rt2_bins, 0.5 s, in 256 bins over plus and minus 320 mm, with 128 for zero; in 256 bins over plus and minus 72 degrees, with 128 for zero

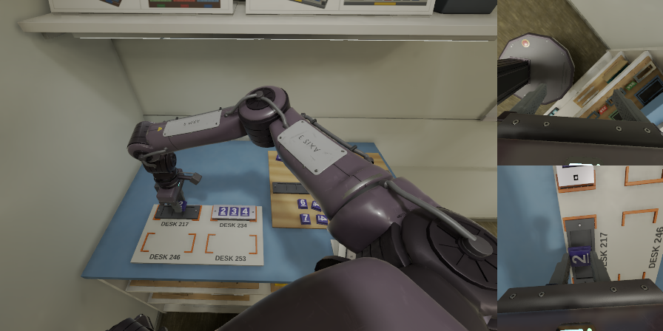R 562 -66 63, -1 0 -100, -81 59 0, 32. L 240 122 30, 7 10 -99, 99 7 7, 110. Base. Head -34 46. Camera 121 -45 643, 57 -39 -72, -57 -82 0

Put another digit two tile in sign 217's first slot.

0 138 146 125 128 128 128 204 128 128 128 128 128 128 0 128 128 128 128 128
